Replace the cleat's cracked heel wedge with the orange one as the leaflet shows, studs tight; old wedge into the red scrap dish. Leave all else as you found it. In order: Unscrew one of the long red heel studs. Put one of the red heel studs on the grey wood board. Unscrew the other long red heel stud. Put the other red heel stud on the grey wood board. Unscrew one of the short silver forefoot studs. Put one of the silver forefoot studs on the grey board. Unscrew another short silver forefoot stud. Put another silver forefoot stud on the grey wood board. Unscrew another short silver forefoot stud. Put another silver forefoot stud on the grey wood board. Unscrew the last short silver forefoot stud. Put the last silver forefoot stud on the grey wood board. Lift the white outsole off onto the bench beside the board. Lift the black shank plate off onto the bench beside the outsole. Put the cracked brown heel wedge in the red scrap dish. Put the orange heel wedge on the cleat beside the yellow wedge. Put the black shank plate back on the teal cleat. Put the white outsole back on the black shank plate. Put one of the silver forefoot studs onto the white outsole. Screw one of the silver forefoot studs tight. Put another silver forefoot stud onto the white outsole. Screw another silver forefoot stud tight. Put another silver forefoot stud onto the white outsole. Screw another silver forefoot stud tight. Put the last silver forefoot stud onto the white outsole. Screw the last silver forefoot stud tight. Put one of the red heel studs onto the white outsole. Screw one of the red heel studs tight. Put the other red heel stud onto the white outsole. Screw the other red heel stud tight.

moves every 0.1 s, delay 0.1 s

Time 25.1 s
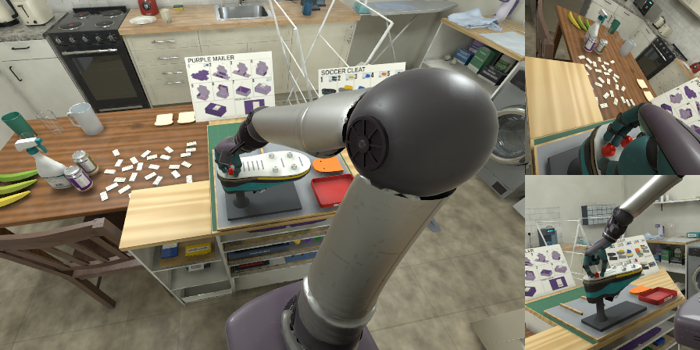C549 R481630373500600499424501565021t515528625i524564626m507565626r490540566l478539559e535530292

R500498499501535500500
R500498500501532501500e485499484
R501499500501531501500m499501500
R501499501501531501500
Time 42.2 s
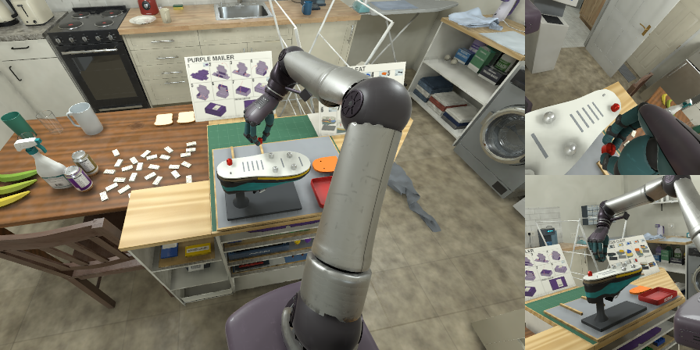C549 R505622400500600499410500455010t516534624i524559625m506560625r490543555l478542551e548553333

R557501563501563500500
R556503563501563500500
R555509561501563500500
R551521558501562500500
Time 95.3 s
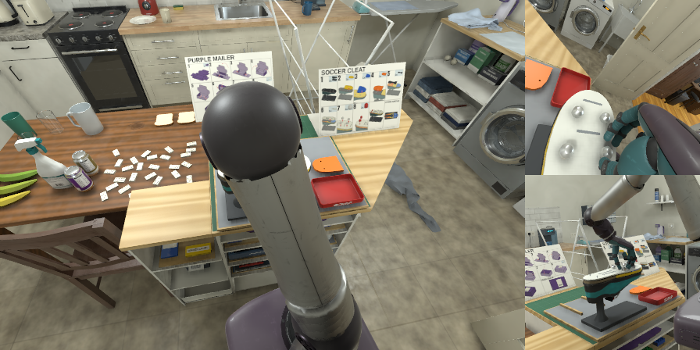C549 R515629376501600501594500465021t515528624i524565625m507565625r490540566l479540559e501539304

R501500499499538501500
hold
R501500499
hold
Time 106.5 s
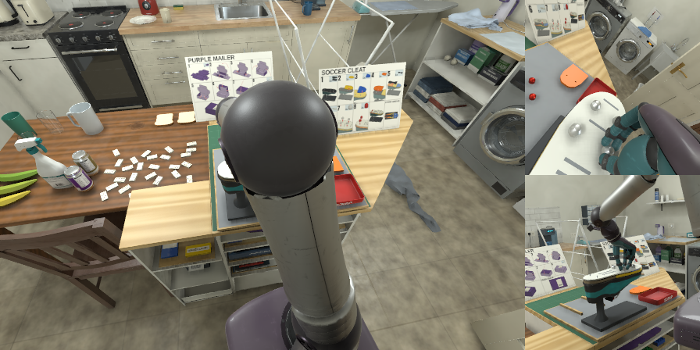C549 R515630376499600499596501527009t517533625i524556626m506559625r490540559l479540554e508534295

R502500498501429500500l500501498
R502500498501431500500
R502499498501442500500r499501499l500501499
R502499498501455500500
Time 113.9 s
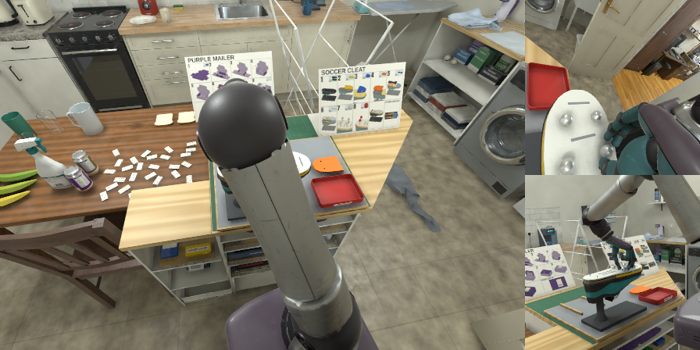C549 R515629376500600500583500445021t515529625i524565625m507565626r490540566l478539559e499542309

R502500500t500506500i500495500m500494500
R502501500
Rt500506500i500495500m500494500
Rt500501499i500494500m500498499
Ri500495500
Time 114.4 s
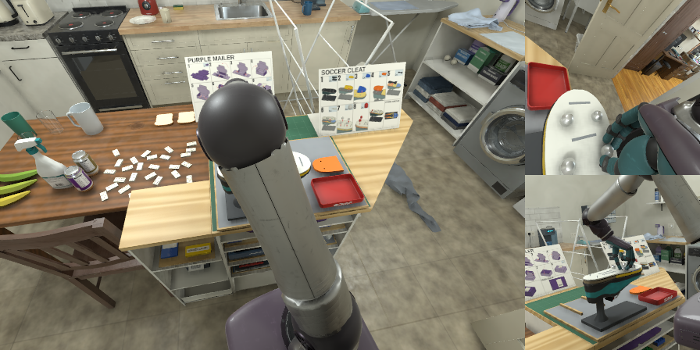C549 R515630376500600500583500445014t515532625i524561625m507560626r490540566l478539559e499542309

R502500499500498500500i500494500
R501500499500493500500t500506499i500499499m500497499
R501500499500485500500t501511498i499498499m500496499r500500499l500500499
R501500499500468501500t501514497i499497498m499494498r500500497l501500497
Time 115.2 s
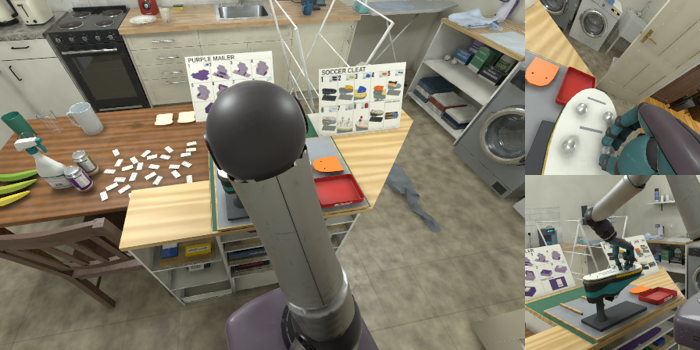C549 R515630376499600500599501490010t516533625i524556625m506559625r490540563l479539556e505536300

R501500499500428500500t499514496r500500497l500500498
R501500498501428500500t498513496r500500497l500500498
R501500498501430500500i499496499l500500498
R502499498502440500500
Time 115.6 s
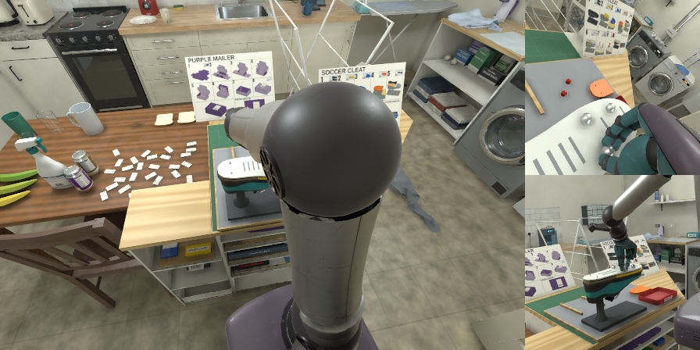C549 R515630376499600499577501564009t516533625i524556625m506558625r490540559l479539554e519530286

R502499498501452500500r500501498l500501498
R502500498501461500500
R502500499501466500500
R503500499501469500500t497512496m500494497r499501499l500501499
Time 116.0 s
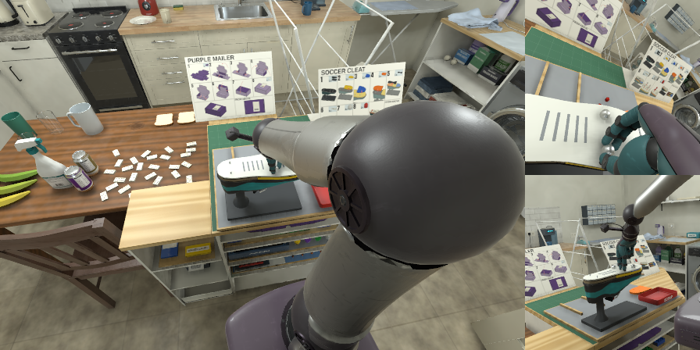C549 R514630376500600499522501598009t516534625i524557625m506559625r491541557l479540552e530528277

R503500499501472500500
R503500500501474500500
R503500500500475501500t497511496r500502499l500501500
R503500500500476501500
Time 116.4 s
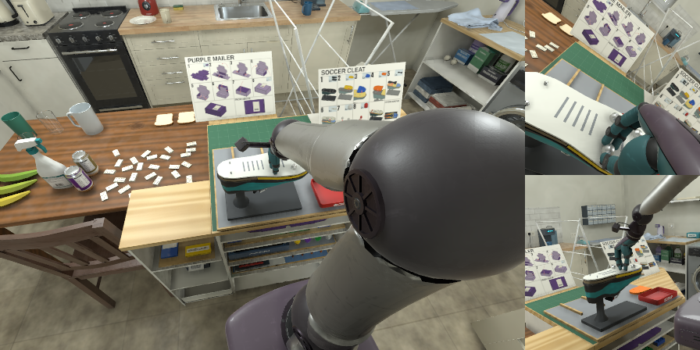C549 R514630375500600499493501600009t516534624i524557625m506560625r490542556l478541551e531528276

R503500500500475501500
R503500500500472501500
R503500500501467501500
R502499500501463501500
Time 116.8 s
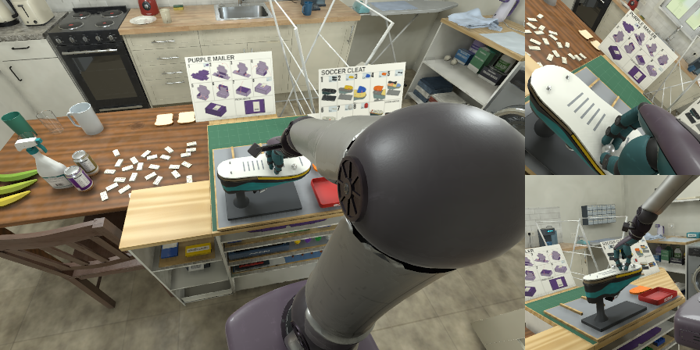C549 R514630375500600499465501594009t516535624i524558625m506560625r490543556l478542551e530528278

R502499501501459501500
R502499501501449501500
R502499501500440501500
R502499501500432502500
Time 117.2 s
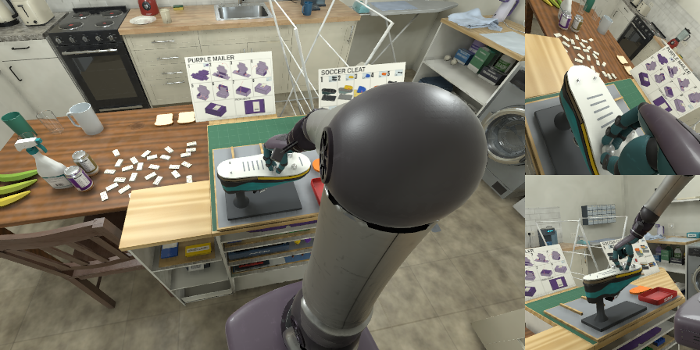C549 R514630375501600500428501569009t515535624i524557625m506560625r490543556l478542551e527529287

R502500501500429502500e491518564
R502500501499428502500
R502500501499428501500
R502499501499428501500
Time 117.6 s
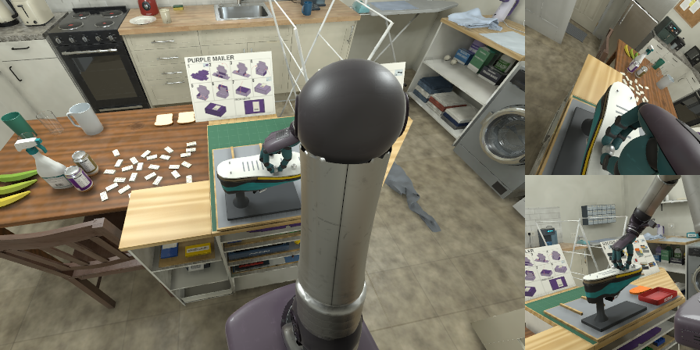C549 R514630375501600501400501500009t515534624i524557625m506560625r490543556l478542551e524534305

R502499500499428501500
R502500500499428501500e488521535
R501500500499433501500
R500499500499453500500
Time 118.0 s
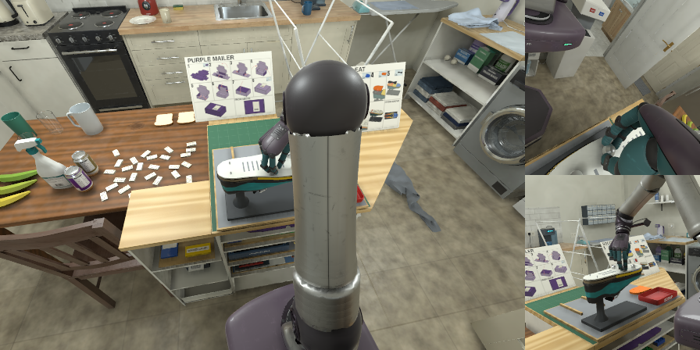C549 R515630375500600501431501428009t514534624i524557625m506561625r490543556l478542551e523541319

R500499500499474500500
hold
hold
hold
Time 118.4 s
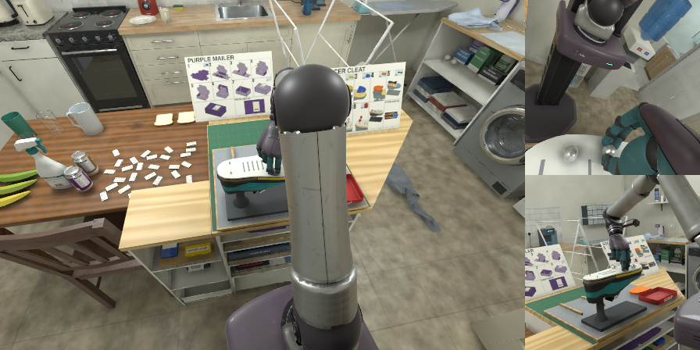C549 R515630375499600500466500406009t513534624i524556625m506561625r490543556l478542551e520543323

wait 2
R500498499
R500496499t501511497i499495498m500492497
R501494499500501500500
R501488499500504500500
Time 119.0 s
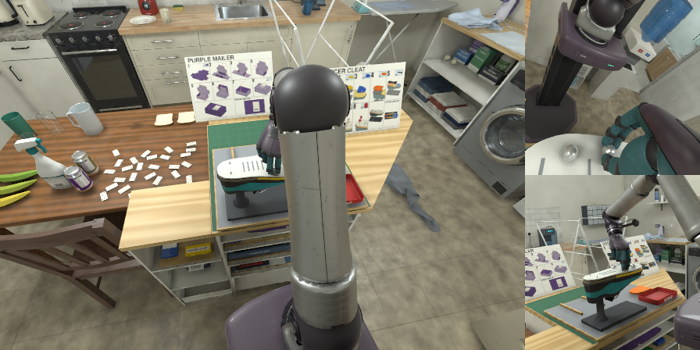C549 R515630376499600500467500406009t513534624i524556625m506561625r490543556l478542551e520543323

R502483501500510500500
R508480513500517500500
R516482528500525500500
R526488549500531500500
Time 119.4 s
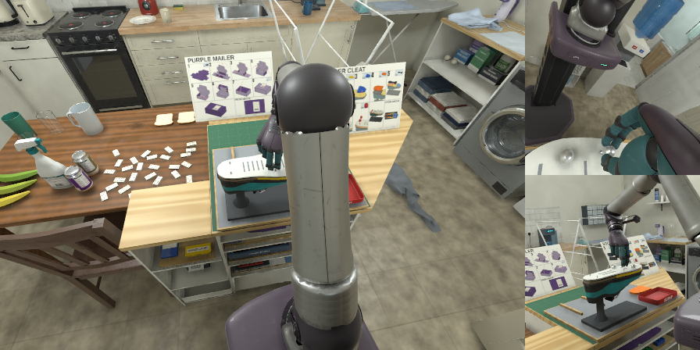C549 R515625377500600500458500409010t514534624i524556625m507560626r490543556l478542551e521542322

R534494564500535500500
R539499573500537500500
R541504576500538500500
R540516575500538500500
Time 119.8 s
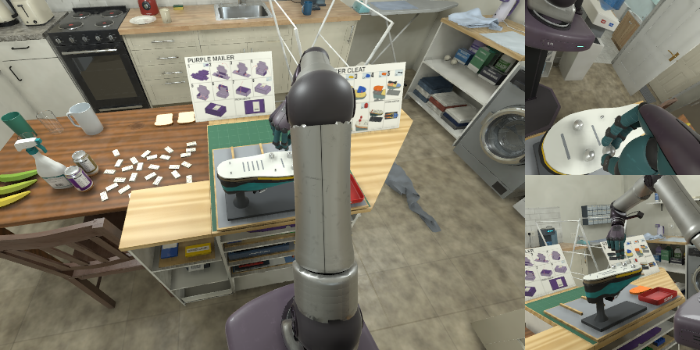C549 R524622395500600500428500430010t514534624i524556625m507560626r490543556l478542551e527551333

R538529570501537500500
R531548559501532500500e528556538
R524564546501526501500t502512497e521552530
R516577532501519500500e513546524
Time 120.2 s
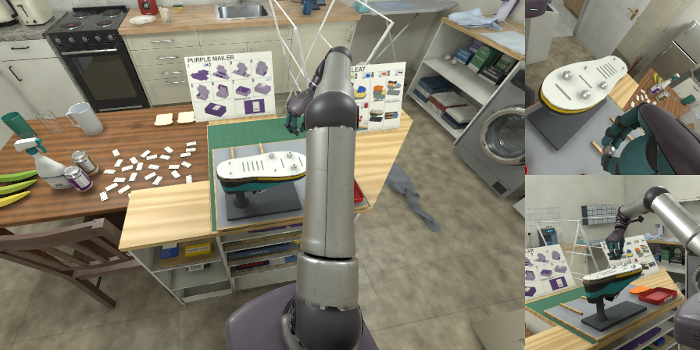C549 R536630418500600499406500465009t514534624i524556625m507560626r490543556l478542551e537568348

R510584521501514500500e508542519
R507586513501511500500e505540516
R505584508501509500500
R503574505501506500500
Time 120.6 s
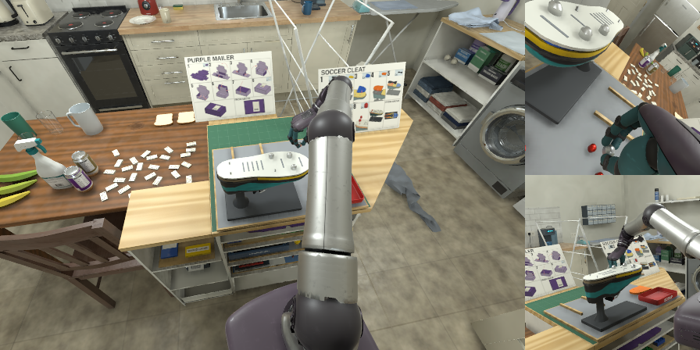C549 R541655427499600499401499483009t514534625i524556625m507560625r490543556l478542551e541583355

R501560502501504500500
R500543501
R500528499
R500515499
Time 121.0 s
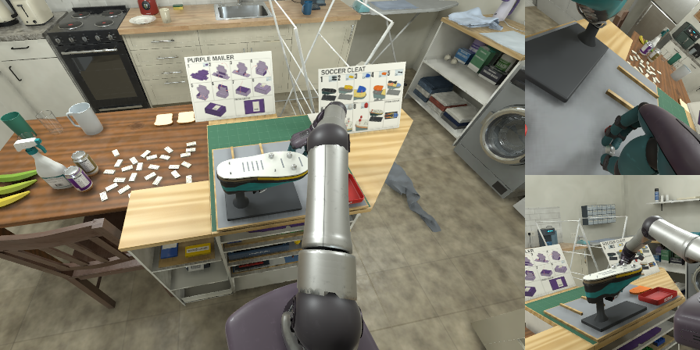C549 R542677429499600499401499489009t514534625i524556625m507560625r490543556l478542551e543593358

hold
R500502499
hold
hold
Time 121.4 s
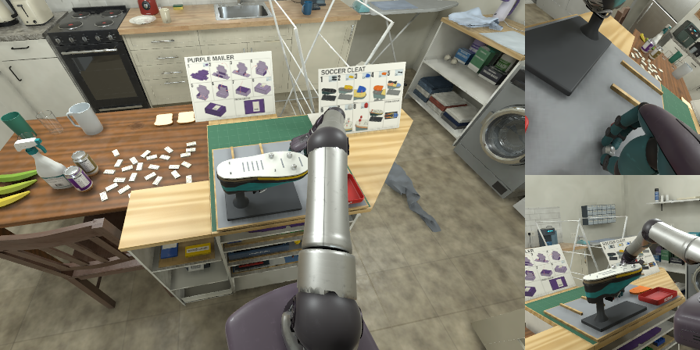C549 R542681429499600500401499489009t515534625i524556625m507560625r490543556l478542551e543596359

hold
Rt501509498i499497499m500494498
Rt500503499i500499499m500498499
Rt500499500i500501500m500501500
Rt500497500i500503500m500503500
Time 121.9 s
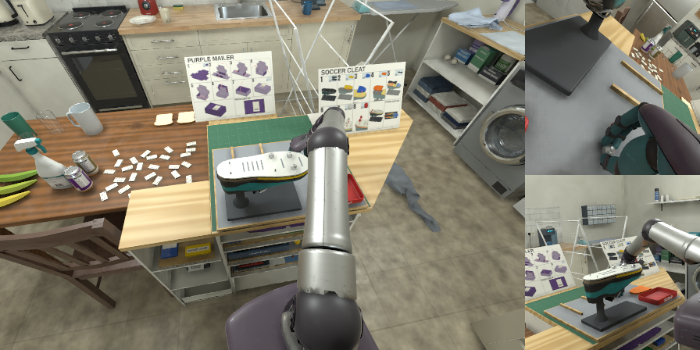C549 R542680429499600500401499489010t515534625i524557625m507561626r490543556l478542551e543596359

Rt500495500i500505500m500505500
Rt500490500i500511500m500509499r500498504l500498504
Rt500489500l500499503
Rt500490500i499506501m500504500r500498507l501498506
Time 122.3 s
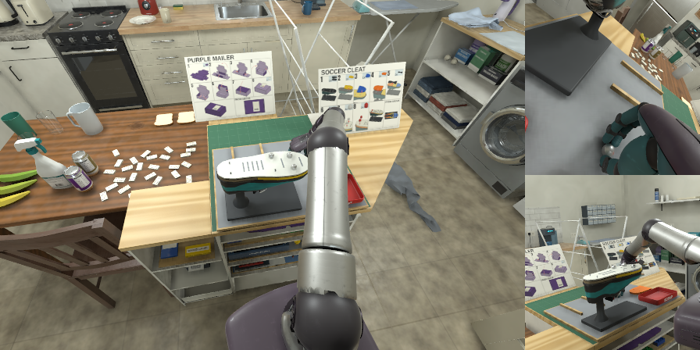C549 R542681429499600500401499489019t515530624i524562625m507566625r490543556l478541551e543596359

Rm500499501r500500504l501500503
Rm500498500r500500504l500500503
Rr500500502l500500502
R500499499t500503500r500500502
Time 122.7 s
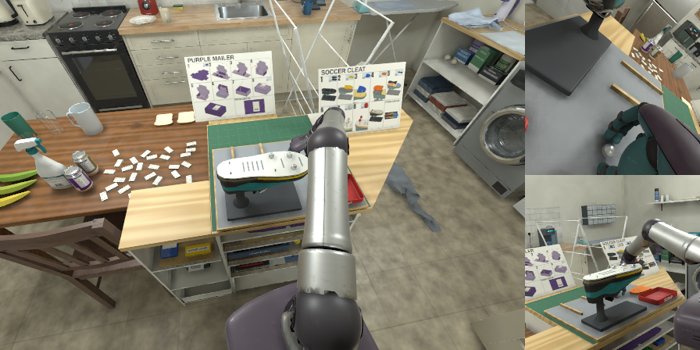C549 R542681429499600500401499489033t515521624i524568626m507569625r490541563l478540557e543596359

R500498499t501504499i500498499m500498499r500499502l501499502
R500492499t501509499i500496499m499496499r500499500l501500500
R500483498500501500500t501511498i499494499m499495499r500500497l501500497
R498469497500503500500r500500497l501500497
R497457495500507500500t499497501i500503500m500503501r500500502l500500502
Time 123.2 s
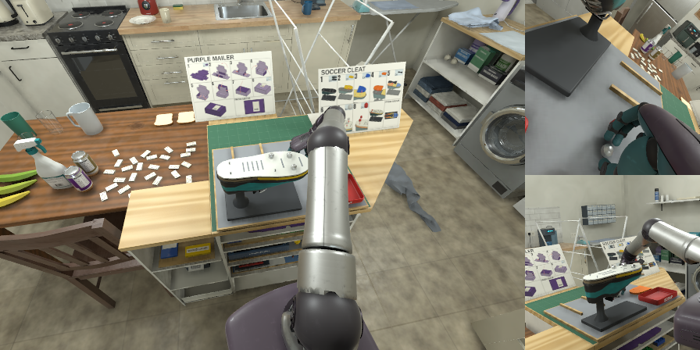C549 R542679429499600500401499489021t516529623i523565625m506565624r490540564l479540558e543594359

R494442491500514500500r500500502l500499502e486446481
R491430487500521499500r500500502e481432472
R488421484500527500500r500500501l500500501e477425463
R487418482500532500500e476426455
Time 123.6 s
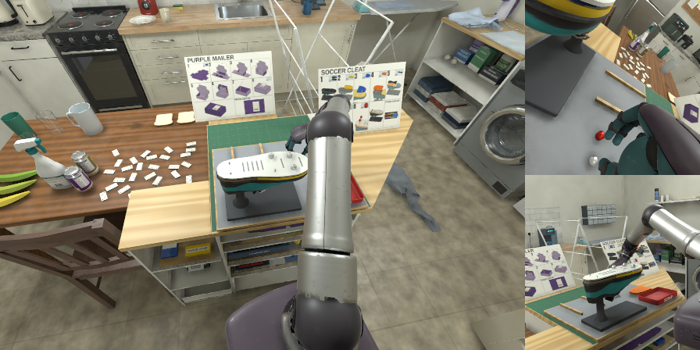C549 R540663427499600500400499502026t515527624i523567625m506568625r490540565l479539559e540579353

R485423480500540500500e471428446
R485432478500549500500e466431437
R484445477500556500500
R484457476500560500500
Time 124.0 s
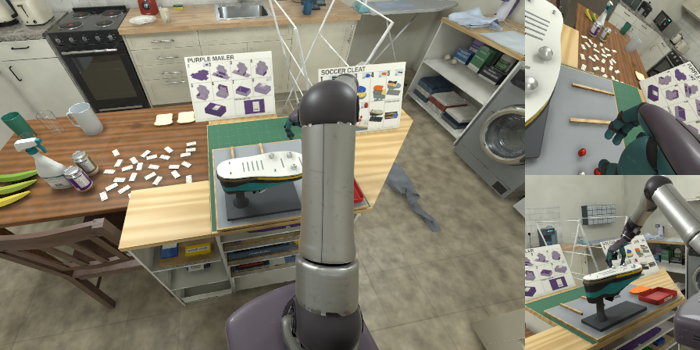C549 R536637422500600500410500543027t515526624i523568625m506568625r490540566l479539559e531554337

R484469476500561500500
R485477477500562500500
R486484479500559500500e454483447
R487488482500556500500e445495458
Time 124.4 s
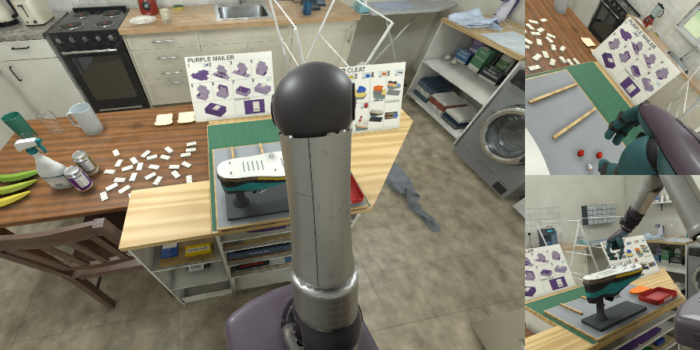C549 R531626414500600499457501590027t515526624i523568625m506568625r490540566l479539559e519539315

R487492483500554499500e432509468
R487493484500554499500e418524476
R487494484500555498500e406542483
R486493483501558498500e401560490
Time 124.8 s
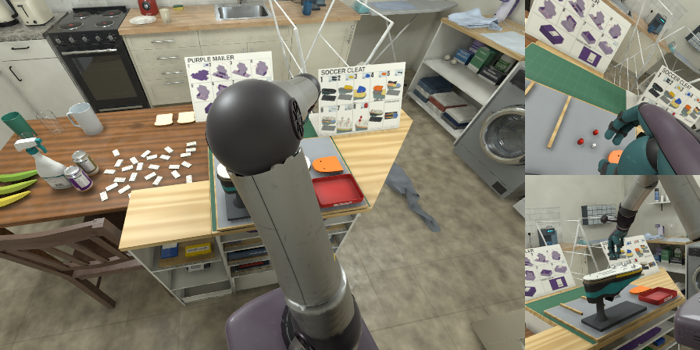C549 R526624409498600498519502598027t515526624i523568625m506568625r490540566l479539559e499540304

R485494482501561497500
R485495481500563497500
R485497481500563498500
R486498481499563498500
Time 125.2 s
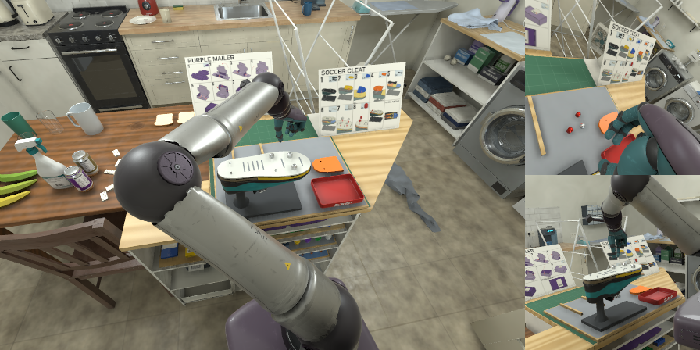C549 R522622403498600500575502566027t515526624i523568625m506568625r490540566l479539559e470559302

R486499480499564499500
R486500480498564499500e493546539
R486502480498564499500e503538543
R486504481497563499500e511528543
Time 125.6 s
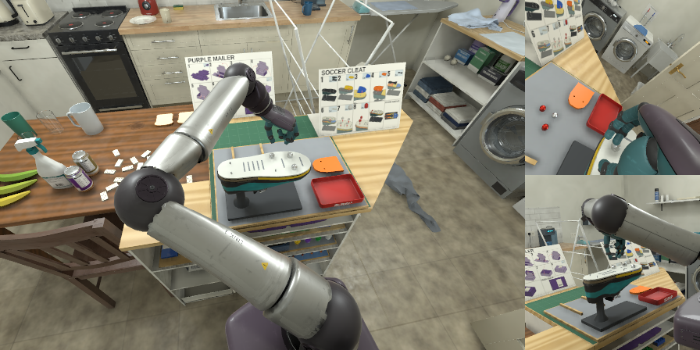C549 R517621397498600502600502501027t515526624i523568625m506568625r490540566l479539559e461577309

R488508483497558500500e519508538
R492513486497548500500e522495529
R495517490498536500500e521488522
R498519494498524500500e516492516
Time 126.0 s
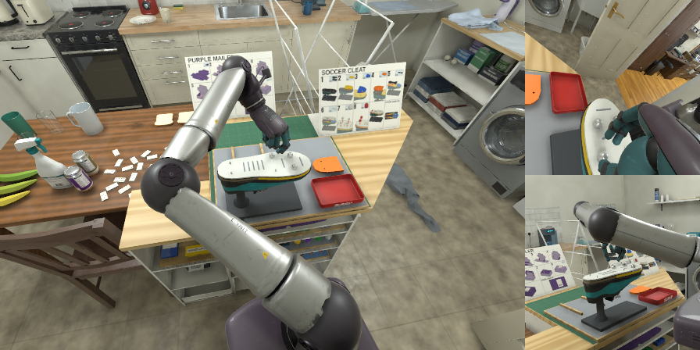C549 R513624391500600501576501435027t515526624i523568625m506568625r490540566l479539559e467581322

R499516497498515501500e511496512
R500511499499508501500e506500508
R501505499e503501504
Re501501502
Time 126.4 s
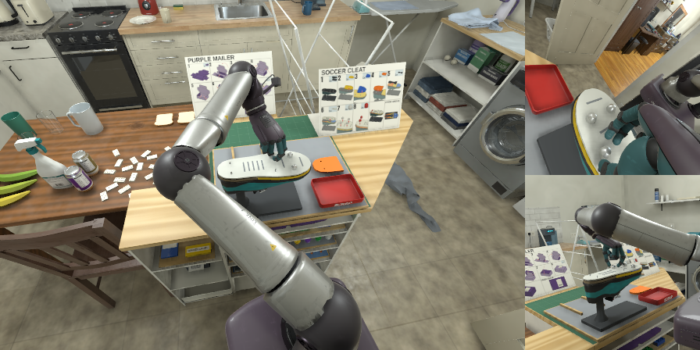C549 R512629390500600500564500423027t515526624i523568625m506568625r490540566l479539559e469580324

hold
hold
R501501499t500503500i500498500m500497500e502498501
R501503499t500505500i500497500m500496500e503495500
Rm500495500e504493500
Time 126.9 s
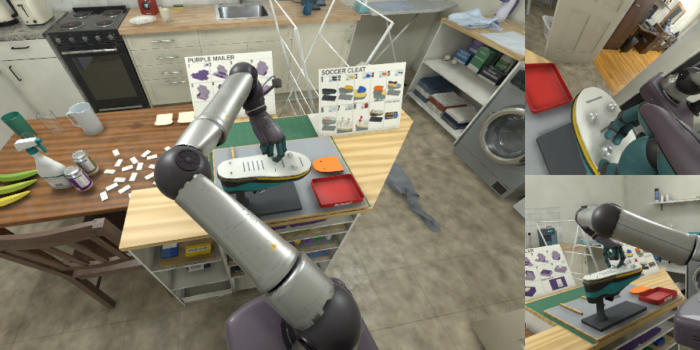C549 R512629390500600500564500423026t515526624i523567625m506567625r490540566l479539559e470580325

Rt500504500i500497500m500495500
Rt500504500i500497500m500495500e504494500
Ri500497500m500495500
Rt500499500i500497500m500495500
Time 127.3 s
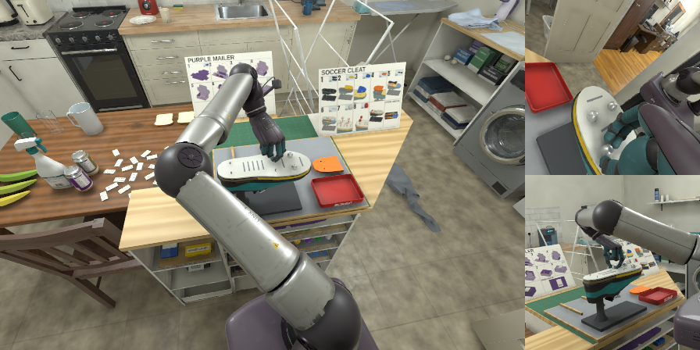C549 R512630390500600500564500423017t515531624i523564625m506561625r490540566l479539559e471577324

R501500499500498500500i500497500m500495500
R501500499500493500500i500496501m501500500
R501500500500487500500
R501500500500479500500i500495500
